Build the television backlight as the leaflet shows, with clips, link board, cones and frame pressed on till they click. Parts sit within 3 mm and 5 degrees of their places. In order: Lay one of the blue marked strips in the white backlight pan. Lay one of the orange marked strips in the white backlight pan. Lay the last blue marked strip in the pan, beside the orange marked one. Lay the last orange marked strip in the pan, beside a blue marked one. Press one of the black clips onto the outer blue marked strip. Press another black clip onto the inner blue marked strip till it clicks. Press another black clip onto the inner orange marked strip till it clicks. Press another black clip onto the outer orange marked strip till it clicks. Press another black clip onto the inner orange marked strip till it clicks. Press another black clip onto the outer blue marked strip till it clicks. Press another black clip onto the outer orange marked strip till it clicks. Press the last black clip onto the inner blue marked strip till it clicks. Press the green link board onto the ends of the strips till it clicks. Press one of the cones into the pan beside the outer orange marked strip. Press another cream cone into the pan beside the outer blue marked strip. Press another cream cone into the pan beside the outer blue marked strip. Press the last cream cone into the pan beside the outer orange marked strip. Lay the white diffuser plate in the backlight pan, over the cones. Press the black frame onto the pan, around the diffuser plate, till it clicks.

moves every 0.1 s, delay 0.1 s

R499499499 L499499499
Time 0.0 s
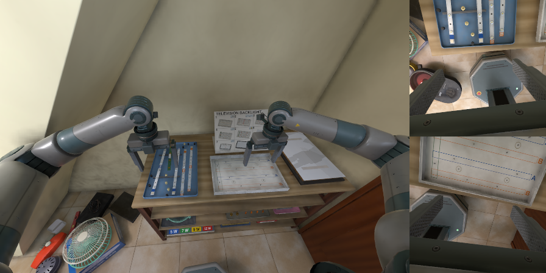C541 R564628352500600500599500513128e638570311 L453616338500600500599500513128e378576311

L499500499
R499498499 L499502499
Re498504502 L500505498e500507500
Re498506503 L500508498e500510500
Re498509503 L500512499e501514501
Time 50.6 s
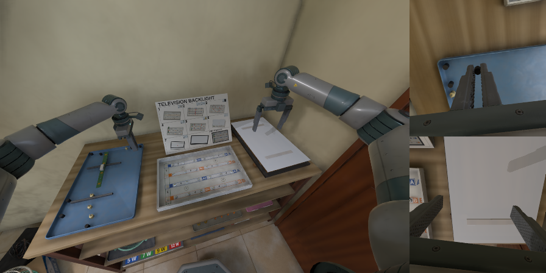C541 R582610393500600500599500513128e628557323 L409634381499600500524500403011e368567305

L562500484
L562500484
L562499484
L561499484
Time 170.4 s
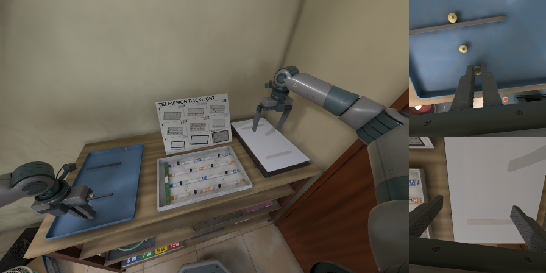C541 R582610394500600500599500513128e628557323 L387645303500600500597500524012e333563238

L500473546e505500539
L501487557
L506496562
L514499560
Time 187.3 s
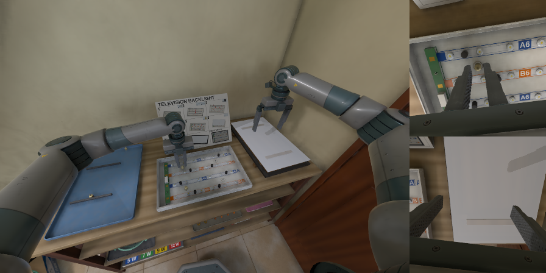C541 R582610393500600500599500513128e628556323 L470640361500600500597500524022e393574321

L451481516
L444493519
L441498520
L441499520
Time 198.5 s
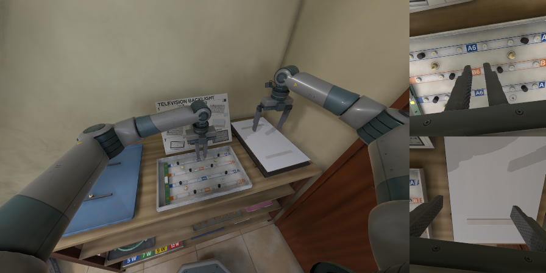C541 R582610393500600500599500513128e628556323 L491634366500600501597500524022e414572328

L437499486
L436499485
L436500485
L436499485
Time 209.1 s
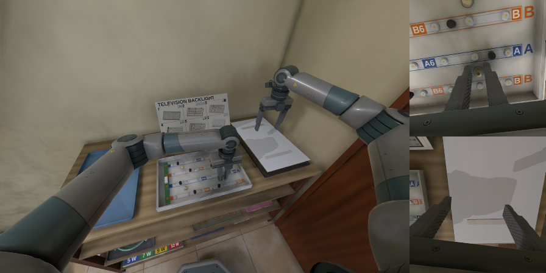C541 R582610394500600500600500510088e627557323 L522648344500600500597500524023e438582329

R495504508500521500500 L503461501500503500540
R495504508500522500500 L506460502500507500519e508474506
R494504508501522500500 L506470502500512500500e509477505
R494504508501522500500 L504483501500518500500
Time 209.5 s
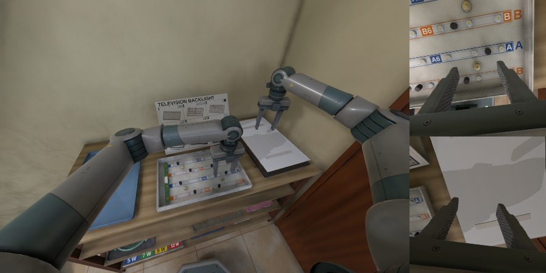C541 R580612397500600499599500483072e624558326 L523635345500600500598500519072e440573331

R494504508500523500500 L503493500500521500500
R494504508500523500500 L503495501500523500500
R494504508500523500500 L503496501500523500500
R494504508501522499500 L503496501500523500500
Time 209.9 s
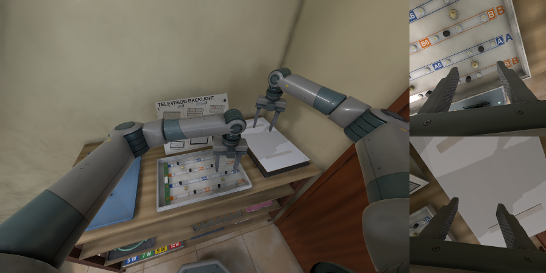C541 R578614400499600499590500456072e621559328 L525632346500600500600500494072e441571332

R494504508501522499500 L503496501500522499500
R494504508500522500500 L503496501500522499500
R494504508500523500500 L503496501500522500500
R494504508500523500500 L504497501500523500500
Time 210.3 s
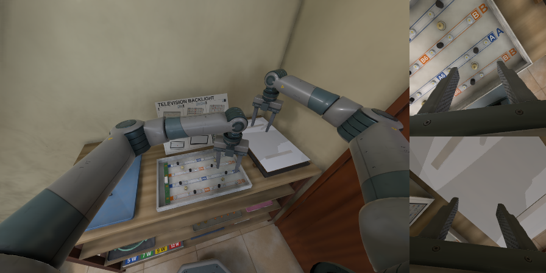C541 R576616404500600500575500434072e618560330 L526631346500600500594500467072e442569332

R494504507501522500500 L504497501501523500500
R494504507501522500500 L504497501501523500500
R494504508500522500500 L504497501500522500500
R494504508500523500500 L505497502500522500500
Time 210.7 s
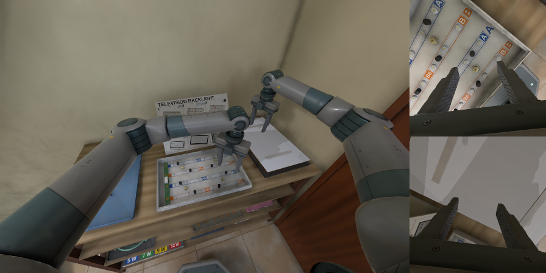C541 R575618407500600500554500416072e614561332 L528630347500600500581500442072e444568332

R494504508500523500500 L505497502500522500500
R494504508501522500500 L505497502500523500500
R494504508501522500500 L504497501500523499500e506493501
R494504508500522500500 L504497501500523499500
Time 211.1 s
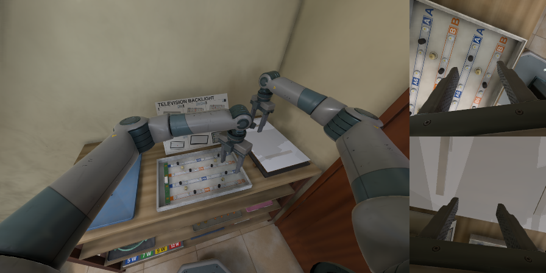C541 R573620410500600500531500405072e612561334 L529629348500600500565500424072e446567332

R494504508500523500500 L504497502501522500500
R494504508500523499500 L505497502501522500500
R494504508501523499500 L505497501500522500500
R494504507501522500500 L505497501500523500500
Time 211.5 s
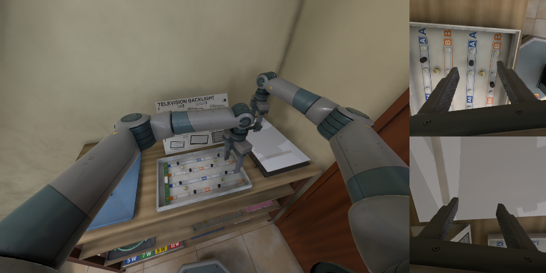C541 R571621413500600500504500400072e608562336 L531628349500600500542500409072e448564332

R494503507500522500500 L504497501500523500500
R494503507500522500500 L504497502500523500500
R494504508500522500500 L504497502500522499500
R494504508501523500500 L504497502501522499500
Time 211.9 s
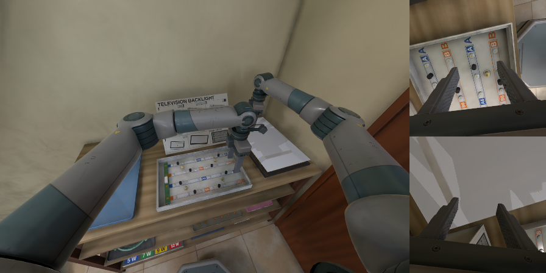C541 R569623416500600500477500403072e603563338 L533628350500600500514500401072e450563332

R494504508501523500500 L505497502501522499500
R494504508500523500500 L505497501501523500500
R494504508500522500500 L505497501500523500500
R494504508500522499500 L504497502500523500500
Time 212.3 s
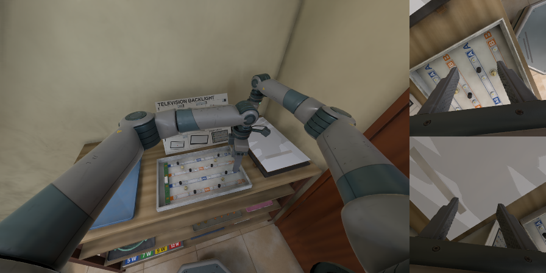C541 R568625420499600500447499415072e598564340 L535627351500600500483500401072e452562332

R494504507501522499500 L504497502500522500500
R494503507501522499500 L504497502500522500500
R494503507500522500500 L505497501501522500500e507496499
R495503507500521500500 L505497501501523500500e506495499
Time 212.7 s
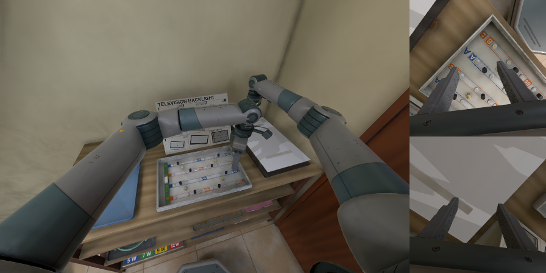C541 R566627423500600500426500432072e593564342 L537626352500600499457500410072e455561332

R495503506500517500500 L504497501500523500500e507496499
R496502504501513500500 L504498501500523500500e507497499
L505497502500522500500
L505497502500522499500
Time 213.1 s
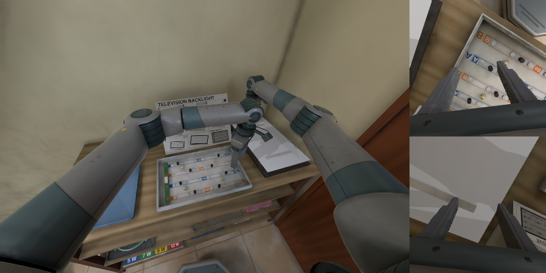C541 R564629425500600500414500449072e589564343 L539626353500600500433500425072e457560331

L505497501500520499500
L503497501500518499500
L502498501501514500500
L501498501501510500500
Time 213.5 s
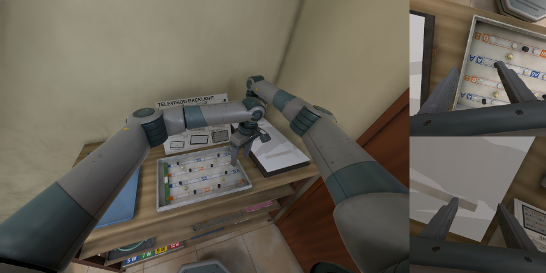C541 R564629426500600500414500450072e589564343 L541625353500600499419500442072e458559331

hold
L500499499500502500500
hold
hold
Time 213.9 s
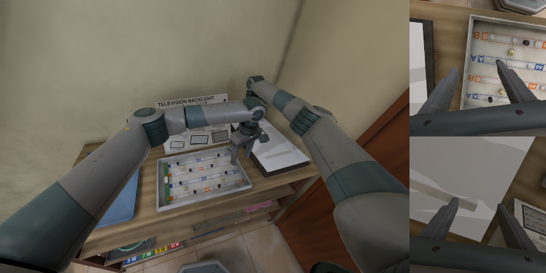C541 R564629426500600500414500449072e589564343 L541625354500600500414500449072e459559331

hold
hold
hold
R499498497
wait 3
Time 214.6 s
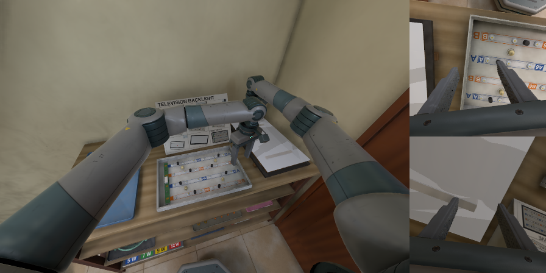C541 R564629425500600500414500449072e589564343 L541625354500600500414500449072e459559331

B500500499
B503499489
B507498472
B511496455
B513495444
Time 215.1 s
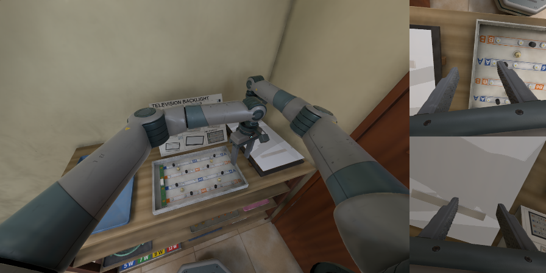C541 R565629425500600500414500449072e590564344 L542625354500600500414500449072e460559331

B514495441
L499498498 B513496447
B510497460
B505498478
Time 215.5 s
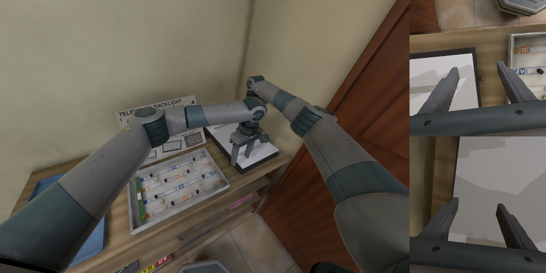C541 R564629425499600500414500449072e589564343 L541625354500600500414499449072e458559331

hold
hold
hold
R500499499
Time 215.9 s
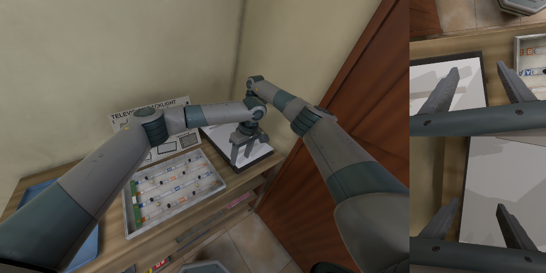C541 R564629425500600500414500449072e590564343 L541625354500600500414500449072e459559331

hold
hold
hold
L498499500
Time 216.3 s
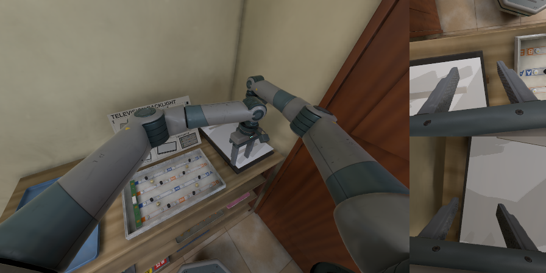C541 R564629425500600500414500449072e589564343 L541625354500600500414500449072e459559331

L494501510
L489503523501500499500
L482505538501500498500
L477506547502500497500
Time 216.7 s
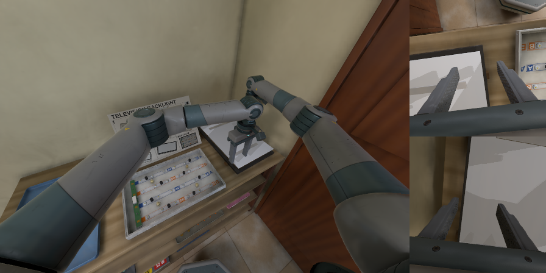C541 R564629425500600500414500449072e589564343 L538626361501600500414501449072e457560331

L475507552502500497500
L475507553502500497500
L475507554503500497500
R500500498 L475507554503501497500e509502499
